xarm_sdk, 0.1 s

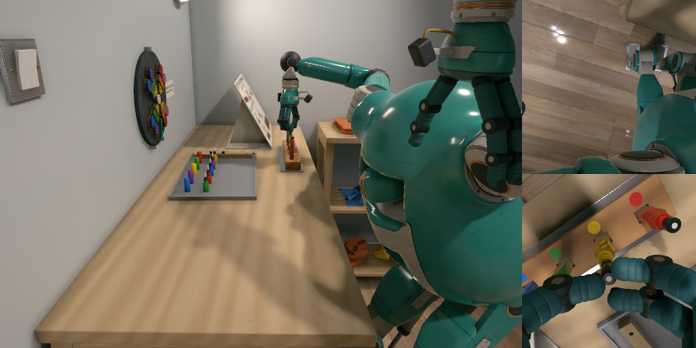R 161 -576 123, 1 9 -100, 70 71 7, 2, tips 0 -11 130, 12 10 132, -12 6 130. L 242 285 309, 0 0 -100, 0 -100 0, 126, tips 0 75 145, 12 -74 147, -12 -74 147. Base. Camera 580 645 441, -23 -91 -35, -97 25 0
right.set_servo_cartesian([161.1, -575.6, 123.0, 175.9, -2.9, 135.2])
right.set_gripper_position(15)
right.move_thumb(0.0, -11.4, 129.9)
right.move_index(11.5, 9.7, 131.6)
right.move_middle(-11.5, 6.1, 130.0)
left.set_servo_cartesian([242.3, 285.0, 309.1, 180.0, -0.1, 0.0])
left.set_gripper_position(850)
left.move_thumb(0.0, 75.1, 145.4)
left.move_index(11.5, -74.0, 146.6)
left.move_middle(-11.5, -74.0, 146.6)
base.move(0.0, 0.0, 0.0)

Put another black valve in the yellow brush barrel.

right.set_servo_cartesian([161.1, -575.6, 118.0, 175.9, -2.9, 135.3])
right.set_gripper_position(0)
right.move_thumb(0.0, -9.2, 129.4)
right.move_index(11.5, 5.0, 129.3)
right.move_middle(-11.5, 6.4, 130.2)
left.set_servo_cartesian([242.2, 284.7, 309.4, 180.0, 0.0, -0.1])
base.move(-0.1, -0.1, 0.0)
